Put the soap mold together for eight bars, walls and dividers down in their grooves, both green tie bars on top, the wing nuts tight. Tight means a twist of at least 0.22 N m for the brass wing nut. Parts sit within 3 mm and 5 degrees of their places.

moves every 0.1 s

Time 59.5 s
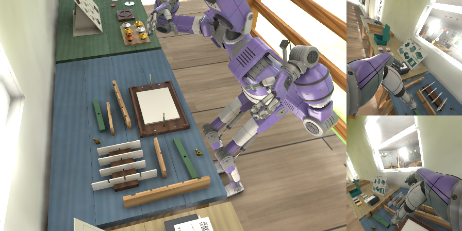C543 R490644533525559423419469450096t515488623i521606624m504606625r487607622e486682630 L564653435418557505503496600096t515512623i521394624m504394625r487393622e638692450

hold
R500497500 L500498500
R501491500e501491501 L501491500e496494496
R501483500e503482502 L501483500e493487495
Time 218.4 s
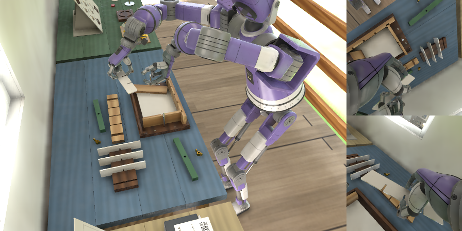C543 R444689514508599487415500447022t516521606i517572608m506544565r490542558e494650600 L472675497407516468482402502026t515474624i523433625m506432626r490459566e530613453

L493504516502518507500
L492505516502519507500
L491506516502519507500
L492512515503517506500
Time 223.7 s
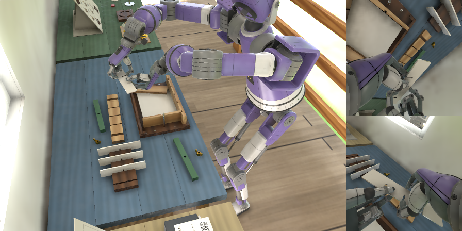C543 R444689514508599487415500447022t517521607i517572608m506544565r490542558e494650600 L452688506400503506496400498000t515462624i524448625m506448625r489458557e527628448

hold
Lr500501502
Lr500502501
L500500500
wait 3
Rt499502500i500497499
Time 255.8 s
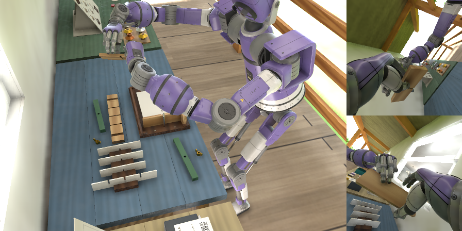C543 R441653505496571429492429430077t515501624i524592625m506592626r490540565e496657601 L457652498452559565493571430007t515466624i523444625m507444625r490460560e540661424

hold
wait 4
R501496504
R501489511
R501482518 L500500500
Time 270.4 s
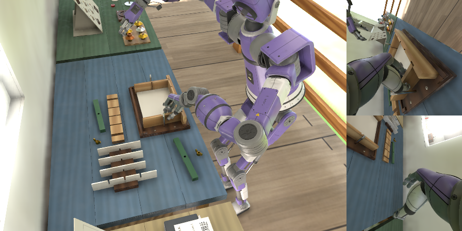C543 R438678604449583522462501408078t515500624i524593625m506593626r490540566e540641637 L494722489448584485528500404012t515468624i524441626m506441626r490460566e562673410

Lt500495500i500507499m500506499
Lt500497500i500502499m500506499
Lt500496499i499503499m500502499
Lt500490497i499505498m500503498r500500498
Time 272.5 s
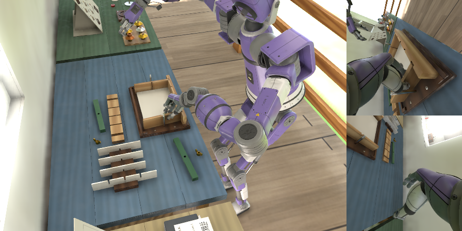C543 R438678604449583522462501408078t515500624i524593625m506593626r490540566e540641637 L494722489448584485528500404007t515466624i524444626m506444625r490458557e562673410

Lr500501502
hold
Lr500501501
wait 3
L500500500500501500500
L500499500
L500499500500501500500
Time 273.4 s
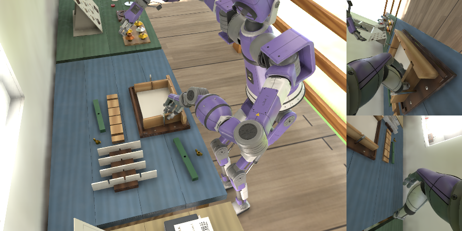C543 R438678604449583522462501408078t515500624i524593625m506593626r490540566e540641637 L494722489448584485527500404007t515466624i524444626m506444625r490460560e562673410

L500499501500501500500
L501500501501502500500
hold
L500500500500502501500
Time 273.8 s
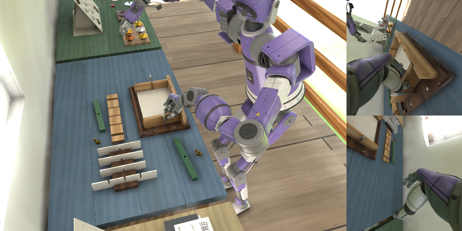C543 R438678604449583522462501408078t515500624i524593625m506593626r490540566e540641637 L494722490447584487525501403007t515466624i524444626m506444625r490460560e563672410

L500500501
L500500501500501500500
L501500501501501500500
L500499500501502500500
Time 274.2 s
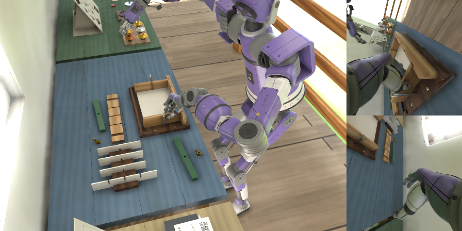C543 R438678604449583522462501408078t515500624i524593625m506593626r490540566e540641637 L494722490447584488523501403007t515466624i524444626m506444625r490460560e563672409

L501500500500502500500
hold
L501500501500501500500
L500500501
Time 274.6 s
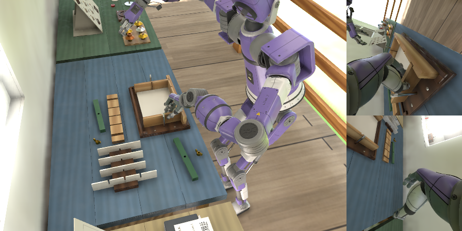C543 R438678604449583522462501408078t515500624i524593625m506593626r490540566e540641637 L494722490446584489521501402007t515466624i524444626m506444625r490460560e563671409

hold
hold
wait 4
L500500500501500501500
hold
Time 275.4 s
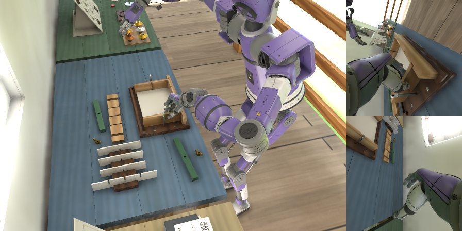C543 R438678604449583522462501408078t515500624i524593625m506593626r490540566e540641637 L494722490446584490521501402007t515466624i524444626m506444625r490460560e563672409

hold
L500500501
L500501501
hold
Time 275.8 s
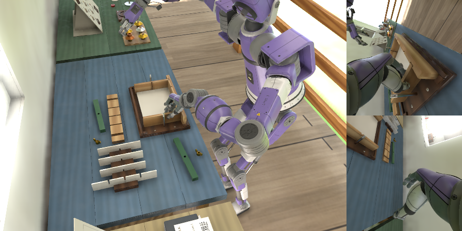C543 R438678604449583522462501408078t515500624i524593625m506593626r490540566e540641637 L494722491446583490521502402007t515467624i524444626m506444625r490460560e563672409

hold
Lt501488497i499506498m500505498r500501501
Lt500496499i500502499m500502499r500501500
L500500500t500501500i500499500m500499500r500499500
Lt500501500i500499500r500499499
Lt500502500i500498500m500498500
Lt500502500i500497500m500497500
Lt500505500i500493500m500493500r500500501
Lt500508500i500490500m500490500r500500504
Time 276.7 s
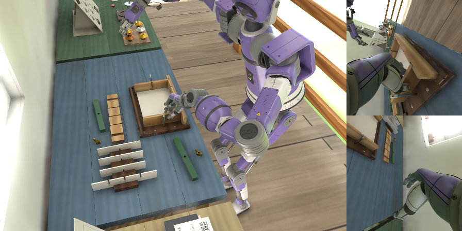C543 R439678604449583522462501408078t515500624i524593625m506593626r490540566e540641637 L494722491446583490521502402016t515471625i524440626m506440626r490459560e563672409

Lt500505500r500500505
Lt500501500r500500504
Lt500499500r500500503
hold
hold
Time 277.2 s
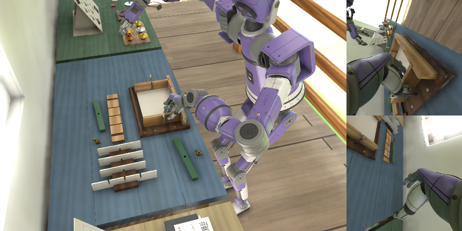C543 R438678604449583522462501408078t515500624i524593625m506593626r490540566e540641637 L494722491446583490521502402028t515475625i524432626m506432626r490460566e563672409

hold
L500499500
hold
L500498500
L500492500
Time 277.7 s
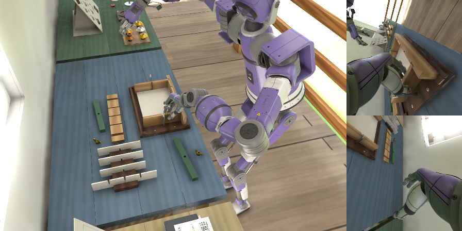C543 R438678604449583522462501408078t515500624i524593625m506593626r490540566e540641637 L494722491446583490521502402028t515475625i524432626m506432626r490459566e563672409

L500485500
L500481500
L501482500
L500489500
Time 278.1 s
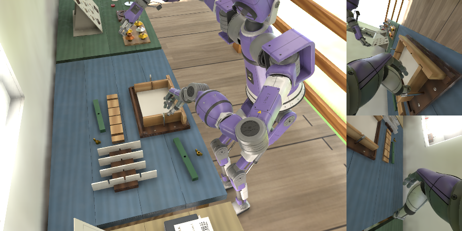C543 R438678604449583522462501408078t515500624i524593625m506593626r490540566e540641637 L494714490446583490521502402028t515475625i524432626m506432626r490459566e562668408

L500496500
hold
hold
R498501488499503499500t500505500i500495500m500495500 L500487500
R496503474498507497500 L500472500e495481497
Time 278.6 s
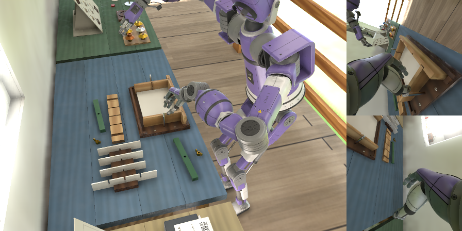C543 R438678602449583523461501408076t515501624i524592625m506592626r490540566e539641637 L494712491446583491521502402028t515475625i524432626m506432626r490459566e562667408

R495505460497511494500t500505500i500495500 L499458499e493471496
R494506452496513492500t500501500i500499500m500499500 L499450499
R493507448495514492500t500508500i499496500m500496499r500500499 L500445500
R493509448494515493500t499502500i500499500m500498500r500500501 L500444500
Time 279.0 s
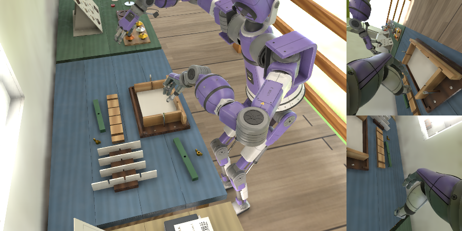C543 R437680586460588526448501415068t516505624i524588625m506588626r490540566e528644632 L494695490445583490521502402028t515475625i524432626m506432626r490459566e559654406

R493512449494515493500t500507500i500496500m500496500r500501500 L500445499
R493513450494514494500t500498500i500501500m500501500r500500501 L499445499500499499500
R493515450493514494500i500501500m500501500e465508474 L499444498500498499500e497465503
R494516451493514494500 L500446496500497498500e499465504
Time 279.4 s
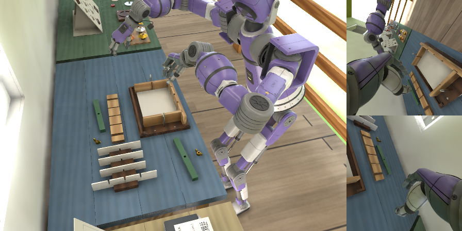C543 R435686562477594524429501430063t515508625i524586625m506586625r490540566e513648622 L494669490446584490522502402028t515475625i524432626m506432626r490459566e558640407

R494517452493514495500t500499500 L500452492500494497500
R494519452493513495500 L499461487500490495500
R494522452493513495500 L498476481500486493500
R494522453492513496500 L498486478500484492500
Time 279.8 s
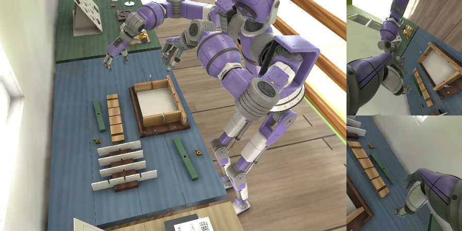C543 R433694542489598518417501445064t515507625i524586625m506586625r490540566e500653609 L494653484454587483535500406028t515475625i524432626m506432626r490459566e559630408

R495524455492513497500 L499493476500483492500
R495524455492513497500 L499493476501483492500
R495526454493513497500 L499494476502483491500
R495527457493512498500 L498495476502483491500
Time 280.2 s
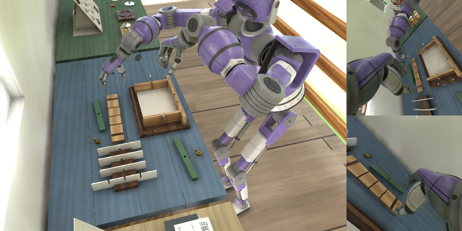C543 R431704522497600508408500462064t515507625i524586625m506586625r490540566e493660594 L495650474470592476556496417028t515475625i524432626m506432626r490459566e561627407

R496530460493511499500e491516467 L498496476502483492500
R496532466493510499500e494516470 L498495475503482492500
R498530479496506500500e498515480 L499496476504483492500
R500528490498503500500e500514489 L499497475504483492500
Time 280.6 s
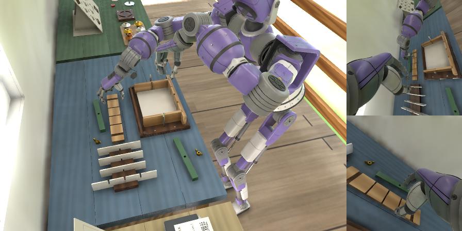C543 R430717508500600500403500475064t515507625i524586625m506586625r490540566e490667581 L495648464488596475574492434028t515475625i524432626m506432626r490459566e563625406

R500516497 L498497475504483493500e507495498
R499506499 L499497475505483493500
L499497475505483494500
L499499474505483494500
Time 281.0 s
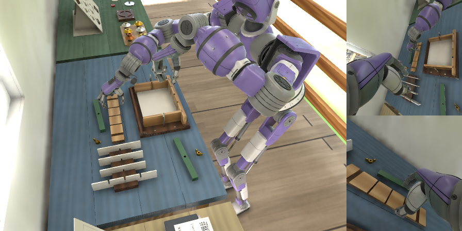C543 R430721507500600500403499476064t515507625i524586625m506586625r490540566e490669580 L495647453503598481587488453028t515475625i524432626m506432626r490459566e566624405

L499499474506483494500
L499500474507483495500
L499500475507483495500
L500501474507482495500
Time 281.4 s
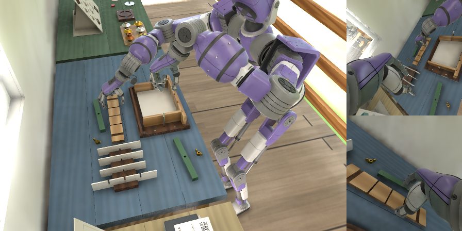C543 R430722507500600500403499475064t515507625i524586625m506586625r490540566e490669580 L495647444513599492595485472028t515475625i524432626m506432626r490459566e569625404

L500501474507483496500
L500502474507483497500
L500502473508483497500e511503495
L500503474508483497500e512503495
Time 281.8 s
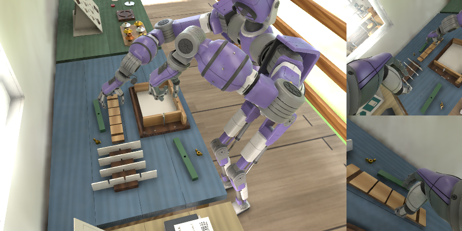C543 R430721507500600500403499475064t515507625i524586625m506586625r490540566e490669580 L496648434519598507598481495028t515475625i524432626m506432626r490459566e573627402

L500503474508483498500e512504495
L500504474508483499500e511505495
L501504474508483499500
L501505474508483500500
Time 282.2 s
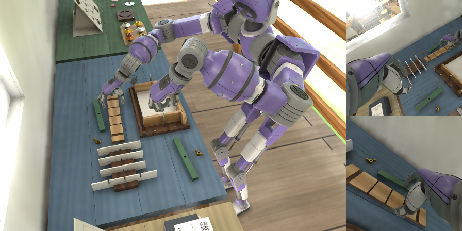C543 R430721507499600500403499475064t515507625i524586625m506586625r490540566e490668580 L496649422517595526596478519028t515475625i524432626m506432626r490459566e578628400

L501506474508483500500
L502505473509483501500
L502506474508484501500
L502507474508483502500
